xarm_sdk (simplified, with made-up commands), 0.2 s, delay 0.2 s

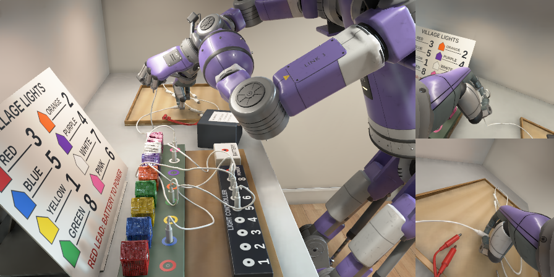R 496 -379 20, 0 0 -100, 16 -99 0, 0, tips 17 36 105, 19 55 108, 7 43 65, -10 41 58. L 565 -121 185, 40 -55 -74, -81 -59 0, 1, tips 20 -35 107, 19 -56 109, 7 -45 62, -10 -43 56. Base. Camera 464 893 465, -4 -92 -40, -100 5 -1
right.set_servo_cartesian([495.5, -379.0, 19.6, 179.8, -0.2, 9.2])
right.set_gripper_position(0)
right.move_thumb(17.5, 36.5, 105.0)
right.move_index(18.7, 55.2, 107.6)
right.move_middle(6.7, 43.4, 65.2)
right.move_ring(-9.6, 40.8, 57.7)
left.set_servo_cartesian([565.0, -121.3, 185.2, 179.7, -42.4, -53.5])
left.set_gripper_position(5)
left.move_thumb(19.6, -35.1, 106.9)
left.move_index(18.5, -56.2, 109.2)
left.move_middle(6.7, -45.0, 62.5)
left.move_ring(-9.9, -42.8, 55.5)
base.move(0.0, 0.0, 0.0)

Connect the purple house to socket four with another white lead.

right.set_servo_cartesian([497.5, -335.5, 123.4, 180.2, -5.4, 15.7])
right.move_thumb(19.7, 55.1, 94.5)
right.move_index(23.2, 36.4, 94.2)
right.move_middle(6.7, 44.5, 63.4)
right.move_ring(-10.6, 42.4, 56.2)
left.set_servo_cartesian([537.9, -62.9, 240.3, 179.9, -42.4, -47.4])
left.set_gripper_position(0)
left.move_thumb(20.3, -56.4, 92.7)
left.move_index(23.4, -34.3, 92.6)
left.move_middle(6.7, -44.8, 63.1)
left.move_ring(-9.9, -42.4, 55.7)
base.move(0.0, -0.2, 0.0)
